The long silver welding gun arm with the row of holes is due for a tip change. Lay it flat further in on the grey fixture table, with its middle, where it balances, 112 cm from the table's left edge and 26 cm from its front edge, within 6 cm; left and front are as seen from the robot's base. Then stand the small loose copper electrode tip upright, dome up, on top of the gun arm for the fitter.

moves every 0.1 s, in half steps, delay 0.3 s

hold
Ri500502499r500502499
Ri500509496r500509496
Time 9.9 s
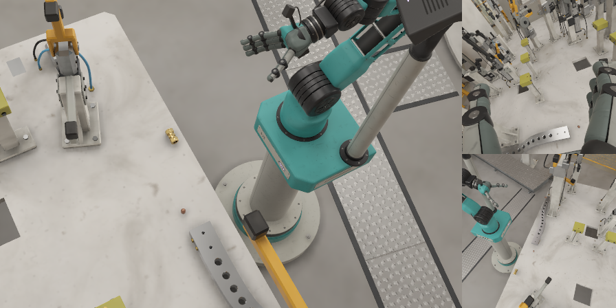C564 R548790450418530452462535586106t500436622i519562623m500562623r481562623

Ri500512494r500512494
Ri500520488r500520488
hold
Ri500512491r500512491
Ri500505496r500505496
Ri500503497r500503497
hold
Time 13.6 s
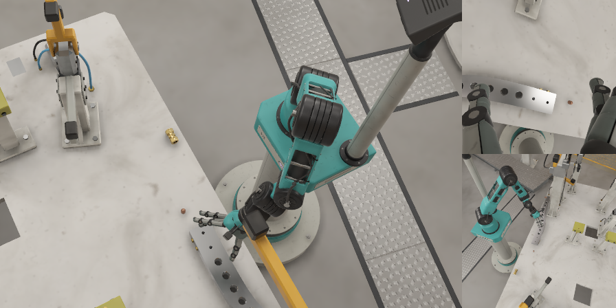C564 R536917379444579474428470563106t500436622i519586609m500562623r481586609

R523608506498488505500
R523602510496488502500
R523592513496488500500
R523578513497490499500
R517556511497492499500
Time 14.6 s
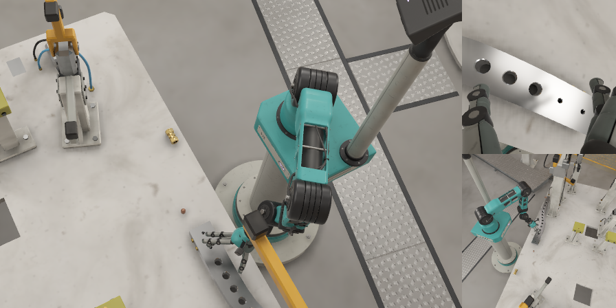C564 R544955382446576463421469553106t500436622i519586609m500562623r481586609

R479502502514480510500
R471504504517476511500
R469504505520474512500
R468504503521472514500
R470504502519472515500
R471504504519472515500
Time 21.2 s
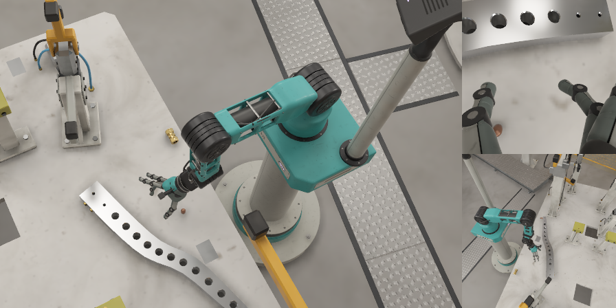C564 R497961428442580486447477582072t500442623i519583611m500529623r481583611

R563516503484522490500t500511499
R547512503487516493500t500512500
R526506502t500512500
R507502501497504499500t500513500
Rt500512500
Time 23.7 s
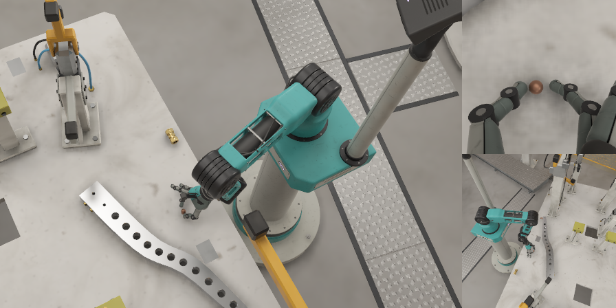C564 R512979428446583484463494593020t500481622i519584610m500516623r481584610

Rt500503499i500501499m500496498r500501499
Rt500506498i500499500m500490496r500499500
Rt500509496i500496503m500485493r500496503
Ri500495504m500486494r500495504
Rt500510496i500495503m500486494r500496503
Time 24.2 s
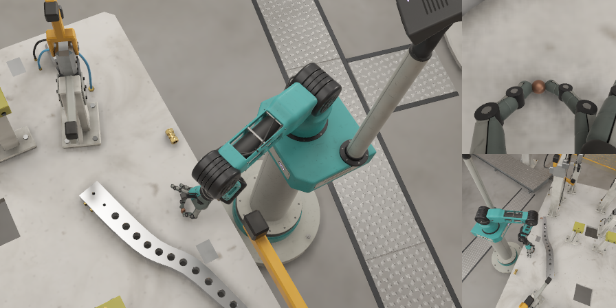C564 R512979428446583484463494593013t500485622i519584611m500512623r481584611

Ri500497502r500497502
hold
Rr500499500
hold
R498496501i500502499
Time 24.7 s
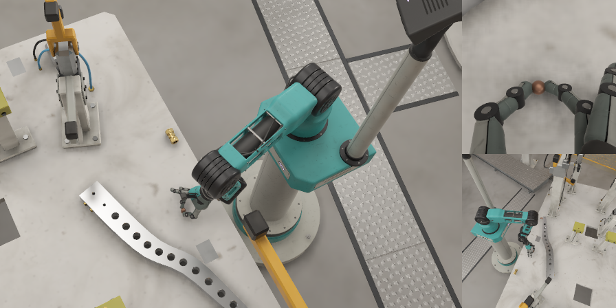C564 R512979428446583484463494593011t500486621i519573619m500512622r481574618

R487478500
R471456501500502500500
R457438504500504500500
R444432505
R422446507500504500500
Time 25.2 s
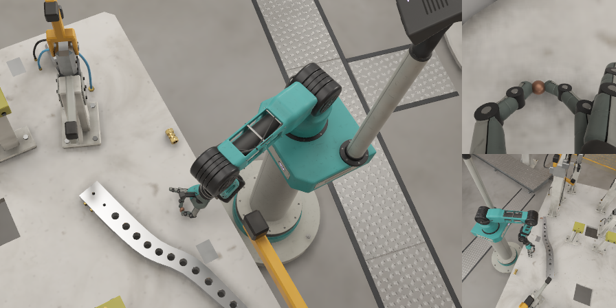C564 R509974428446583484463494593011t500486621i519574618m500512622r481571620

R404468507500506500500
R395486507499506498500
R392494509499506498500
R390496510500506500500
R394498508500506500500
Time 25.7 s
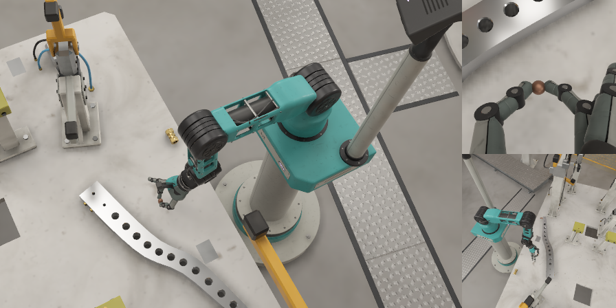C564 R485963430446583487468494595011t500486621i519575618m500512622r481571620

R394498508500506500500
R396498509500506500500
R404500507500506500500
R415506506500506500500
R445520504
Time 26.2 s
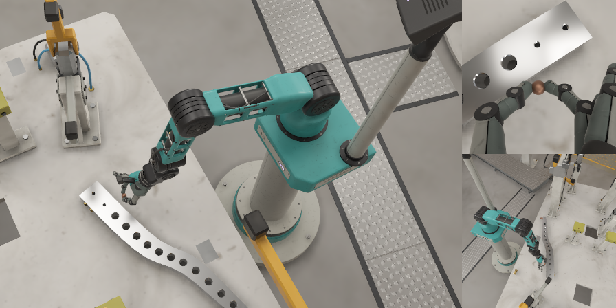C564 R459962432445583489473494596011t500486621i519575618m500512622r481571620

R472532503
R489522501
hold
hold
R500502500
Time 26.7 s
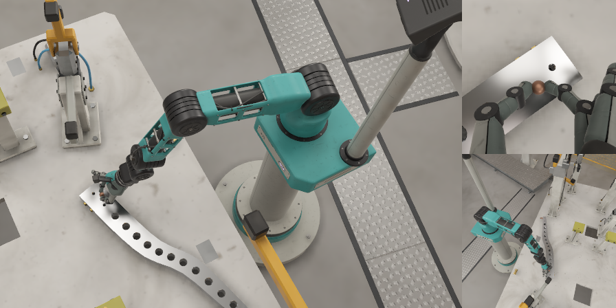C564 R445967433445583491475494597011t500486621i519575618m500512622r481571620

R498508501
R499516503
R497516504
R497514504
hold
hold
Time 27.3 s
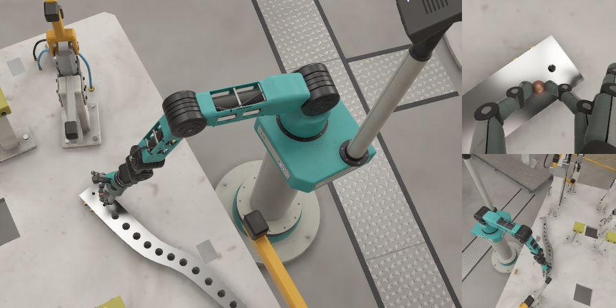C564 R445970434445583491475494597011t500486621i519575618m500512622r481571620

hold
R500502500t500505499m500493498r500502499
R500504500t500501500m500499500r500501500
Rt500499500m500501500
hold
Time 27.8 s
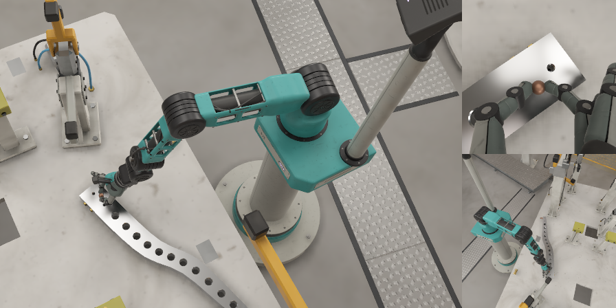C564 R445971434445583491475494597011t500486621i519575618m500512623r481571620

Rt500499499m500501499
Rt500498500m500501500
Rt500494500i500503498m500506500r500503498
R500498500t500491500i500505496m500509500r500509494
R504482500t500488500i500507494m500512500r500511492
R510462502t500487500i500507495m500512500r500510492
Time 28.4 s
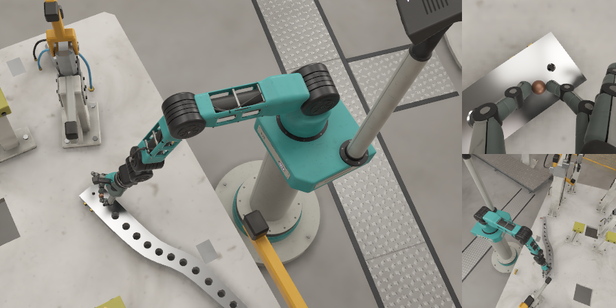C564 R445971434445583491475494597016t500484621i519575618m500514623r481571620

R522444504t500487500m500513500r500507494
R538432507500502500500t500487500m500513500r500506495
R554426508t500487500m500513500
R565430509500500500500t500486500i500503497m500512500r500505495
R561442509t500489500i500503497m500510500r500503497
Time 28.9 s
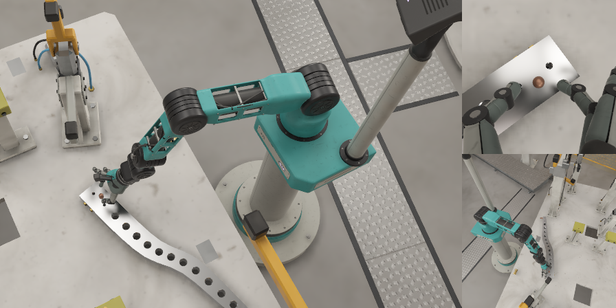C564 R449962435445583491476494597047t500469622i519580614m500530623r481581613

R549452508i500505495
R526474507i500506494r500502498
R508490503r500502498
R500500500i500506495
Ri500503497
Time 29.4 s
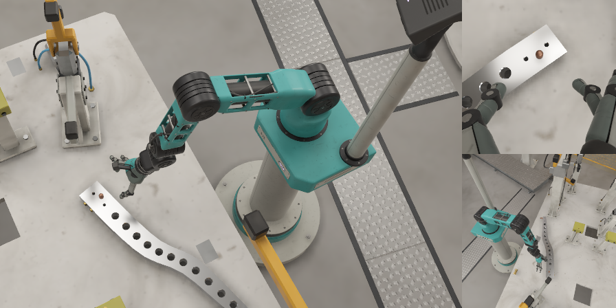C564 R463946437444583491476494597076t500454622i519582612m500545623r481584611

Ri500503497r500502498
hold
Ri500502498
Ri500502498r500502498
hold
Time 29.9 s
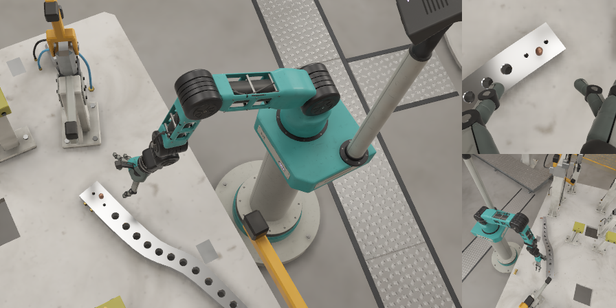C564 R463946437445583491476494597078t500453622i519584611m500545623r481583611

Ri500502498r500502498
Ri500502498r500504496
Ri500502498
Ri500502498
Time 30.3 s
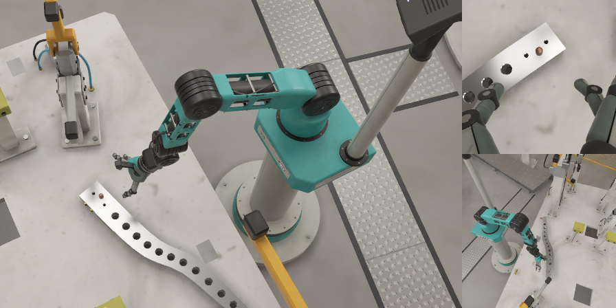C564 R463946437445583491476494597078t500453622i519583612m500545623r481582612

Ri500504496
done
